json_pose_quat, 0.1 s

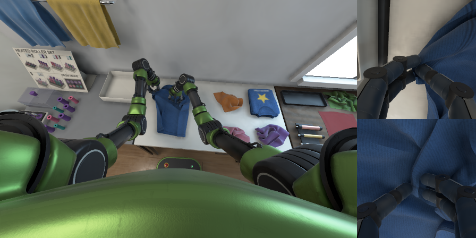R 596 49 812, 0 0 -100, 4 -100 0, 11, tips 0 -14 146, 12 14 147, -12 15 147. L 639 223 863, 0 21 -98, 4 -98 -21, 0, tips 0 7 146, 12 -4 147, -12 -4 148. Base. Head 3 66. Camera 95 4 1600, 40 2 -91, 5 -100 0
{"right": {"position": [0.596, 0.049, 0.812], "rotation": [0.000, -1.000, -0.021, -0.001], "gripper": 0.011, "thumb": [0.000, -0.014, 0.146], "index": [0.012, 0.014, 0.147], "middle": [-0.012, 0.015, 0.147]}, "left": {"position": [0.639, 0.223, 0.863], "rotation": [0.106, -0.994, -0.020, -0.003], "gripper": 0.000, "thumb": [0.000, 0.007, 0.146], "index": [0.012, -0.004, 0.147], "middle": [-0.012, -0.004, 0.148]}, "base": [0.000, 0.000, 0.000], "head": [0.049, 1.151]}

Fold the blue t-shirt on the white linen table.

{"right": {"position": [0.596, 0.047, 0.812], "gripper": 0.002, "thumb": [0.000, -0.008, 0.146], "index": [0.012, 0.009, 0.147], "middle": [-0.012, 0.010, 0.147]}, "left": {"position": [0.639, 0.223, 0.864], "thumb": [0.000, -0.021, 0.130], "index": [0.012, 0.017, 0.136], "middle": [-0.012, 0.019, 0.135]}}
